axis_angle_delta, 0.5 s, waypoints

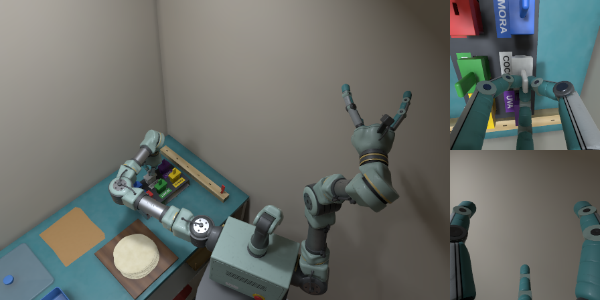R 229 -146 982, 96 21 18, 27 -86 -44, 142, tips 0 -82 147, 71 41 147, -71 41 147. L 337 626 135, -7 15 -99, -17 97 16, 3, tips 0 9 146, 10 -5 145, -7 -4 146. Base. Camera -511 -8 1533, 62 19 -76, 37 -93 7

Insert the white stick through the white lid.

right position: 0.0 0.1 0.0; rotation: -0.94 -0.34 -0.08 0.1; index: 0.0 0.0 0.0; middle: 0.0 0.0 0.0
left position: 0.0 0.0 -0.1; gripper: 1.1; thumb: 0.0 0.5 0.0; index: 0.4 -0.2 0.0; middle: -0.5 -0.2 0.0
base: 0.0 0.0 0.0
